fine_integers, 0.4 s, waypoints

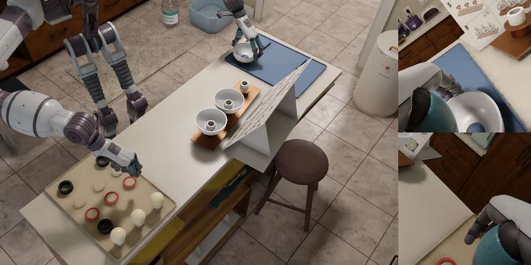R 780 -297 91, 1 2 -100, 85 53 2, 36, tips 21 19 154, 21 97 154, 9 55 93. L 491 537 55, 0 0 -100, -98 -18 0, 119, tips 21 17 150, 30 -128 153, 6 -126 154. Camera 1557 -551 1267, -50 38 -78, 60 80 0
77952,-29747,9134,-15157,-27498,-327,3624,2147,1901,15355,2145,9677,15430,852,5453,9310,49126,53694,5495,24126,-20116,56,11900,2136,1704,15037,3045,-12796,15330,610,-12621,15401

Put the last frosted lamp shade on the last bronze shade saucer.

77924,-29706,9112,-14955,-27629,-317,3648,2150,1887,15353,2127,9722,15461,851,5411,9308,49125,53674,5422,24130,-20124,78,10913,2115,-14,15563,2984,-12166,15602,607,-12574,15524
